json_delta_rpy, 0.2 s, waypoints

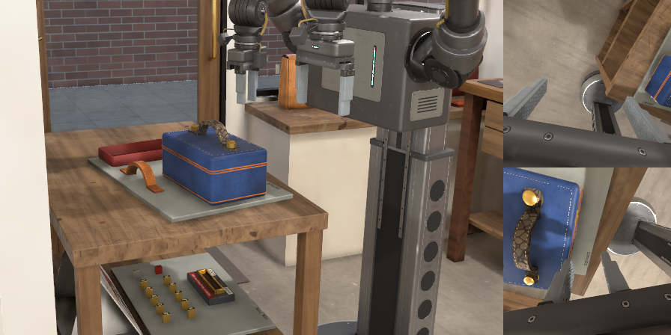R 390 -90 215, 0 0 -100, -92 -38 0, 39. L 505 311 292, 0 0 -100, 0 -100 0, 110. Base. Camera 1416 1322 586, -57 -77 -30, -81 59 2

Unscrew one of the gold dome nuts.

{"right": {"position": {"x": 9.5, "y": -6.3, "z": 1.9}, "rotation": {"roll": 0.0, "pitch": 0.0, "yaw": -29.0}, "grip": 0.28}, "left": {"position": {"x": 0.0, "y": -0.2, "z": -0.1}}, "base": {"forward": 0.1, "left": 0.0, "turn_left": 0.0}}
